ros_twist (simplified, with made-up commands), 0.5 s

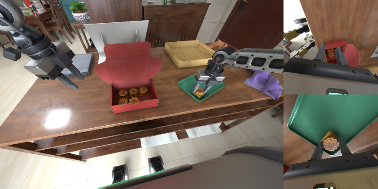R 409 -418 33, 0 -1 -100, -29 -96 1, 48. L 421 168 197, 8 -17 -98, 92 -36 14, 34. Base. Head -12 50. Camera 115 -16 438, 63 -13 -77, -20 -98 0

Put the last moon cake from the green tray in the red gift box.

right_twist: {linear: {x: 0.000, y: 0.012, z: 0.079}, angular: {x: 0.00, y: 0.00, z: 0.00}}
right_gripper: {position: 0.042}
left_twist: {linear: {x: 0.000, y: 0.000, z: 0.000}, angular: {x: 0.00, y: 0.00, z: 0.00}}
left_gripper: {position: 0.034}
cmd_vel: {linear: {x: 0.000, y: 0.000}, angular: {z: 0.000}}
head: {pan: 0.00, tilt: 0.00}
